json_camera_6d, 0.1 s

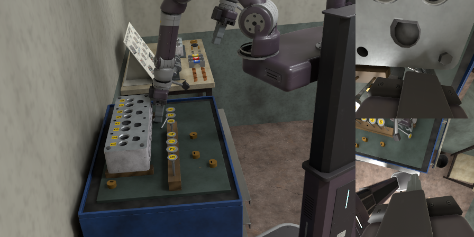R 147 -296 1471, -28 91 30, -44 -40 80, 0. L -71 -11 1476, -11 86 49, 6 -49 87, 45. Base. Camera 736, -8 -87 -48
{"right": {"position": [0.147, -0.296, 1.471], "rotation": [-0.849, -0.092, -0.520, -0.445, -0.404, 0.799], "gripper": 0.000}, "left": {"position": [-0.071, -0.011, 1.476], "rotation": [-0.992, -0.127, -0.003, 0.060, -0.489, 0.870], "gripper": 0.045}, "base": [0.000, 0.000, 0.000]}

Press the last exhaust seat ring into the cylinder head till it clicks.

{"right": {"position": [0.147, -0.296, 1.471], "rotation": [-0.849, -0.092, -0.520, -0.445, -0.404, 0.799], "gripper": 0.000}, "left": {"position": [-0.072, -0.005, 1.480], "rotation": [-0.992, -0.128, -0.003, 0.061, -0.489, 0.870], "gripper": 0.045}, "base": [0.000, 0.000, 0.000]}
